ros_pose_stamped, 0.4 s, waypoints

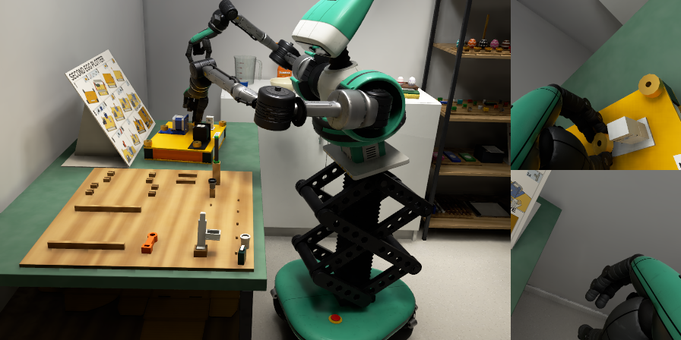R 482 -418 1053, 0 0 -100, 92 -39 0, 26, tips 15 26 124, 24 68 125, 7 67 125, -10 40 66, -22 39 59. L 526 -128 915, 18 -1 -98, 10 99 1, 17, tips 15 -30 124, 23 -62 125, 6 -61 124, -10 -41 58, -21 -41 53. Base. Camera 690 1401 1378, -22 -90 -38, -97 22 3
right_pose: {position: {x: 0.4817, y: -0.4179, z: 1.0532}, orientation: {x: -0.833, y: -0.553, z: 0.000, w: 0.000}}
right_gripper: {position: 0.0264}
right_thumb: {thumb_x: 0.0149, thumb_y: 0.0260, thumb_z: 0.1245}
right_index: {index_x: 0.0235, index_y: 0.0676, index_z: 0.1250}
right_middle: {middle_x: 0.0067, middle_y: 0.0672, middle_z: 0.1252}
right_ring: {ring_x: -0.0097, ring_y: 0.0402, ring_z: 0.0658}
right_little: {little_x: -0.0217, little_y: 0.0389, little_z: 0.0592}
left_pose: {position: {x: 0.5256, y: -0.1280, z: 0.9152}, orientation: {x: 0.050, y: 0.995, z: -0.002, w: 0.090}}
left_gripper: {position: 0.0167}
left_thumb: {thumb_x: 0.0151, thumb_y: -0.0297, thumb_z: 0.1244}
left_index: {index_x: 0.0233, index_y: -0.0623, index_z: 0.1248}
left_middle: {middle_x: 0.0063, middle_y: -0.0606, middle_z: 0.1239}
left_ring: {ring_x: -0.0100, ring_y: -0.0410, ring_z: 0.0577}
left_little: {little_x: -0.0215, little_y: -0.0407, little_z: 0.0530}
base: {forward: 0.0000, left: 0.0000, turn_left: 0.000}

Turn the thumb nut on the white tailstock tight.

right_pose: {position: {x: 0.4813, y: -0.4188, z: 1.0530}, orientation: {x: -0.833, y: -0.553, z: -0.001, w: 0.001}}
right_thumb: {thumb_x: 0.0150, thumb_y: 0.0256, thumb_z: 0.1245}
right_ring: {ring_x: -0.0097, ring_y: 0.0403, ring_z: 0.0659}
right_little: {little_x: -0.0215, little_y: 0.0389, little_z: 0.0593}
left_pose: {position: {x: 0.5254, y: -0.1306, z: 0.9156}, orientation: {x: 0.303, y: 0.949, z: -0.025, w: 0.085}}
left_gripper: {position: 0.0030}
left_thumb: {thumb_x: 0.0155, thumb_y: -0.0319, thumb_z: 0.1243}
left_index: {index_x: 0.0234, index_y: -0.0621, index_z: 0.1247}
left_middle: {middle_x: 0.0062, middle_y: -0.0596, middle_z: 0.1239}
left_ring: {ring_x: -0.0104, ring_y: -0.0413, ring_z: 0.0570}
left_little: {little_x: -0.0217, little_y: -0.0412, little_z: 0.0529}
base: {forward: -0.0001, left: 0.0000, turn_left: 0.000}
